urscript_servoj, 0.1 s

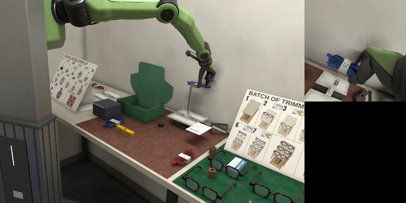R joints -57 107 61 15 135, 448 -670 230, 8 10 -99, 86 -50 2, 31, tips 16 15 124, 15 76 125, 6 45 63, -10 43 56. Torso joints 821. Base. Camera -863 -707 578, 92 22 -34, 25 -97 7
servoj([-0.9960, 1.8626, 1.0716, 0.2660, 2.3640])
rq_move(174)
set_thumb([0.016, 0.015, 0.124])
set_index([0.015, 0.076, 0.125])
set_middle([0.006, 0.045, 0.063])
set_ring([-0.010, 0.043, 0.056])
set_torso([0.821])
set_base([0.000, 0.000, 0.0000])

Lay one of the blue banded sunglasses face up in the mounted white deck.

servoj([-0.9841, 1.8587, 1.0591, 0.2912, 2.3580])
rq_move(214)
set_thumb([0.016, 0.028, 0.122])
set_index([0.016, 0.063, 0.123])
set_ring([-0.010, 0.042, 0.056])
set_torso([0.793])
set_base([0.000, 0.000, -0.0001])
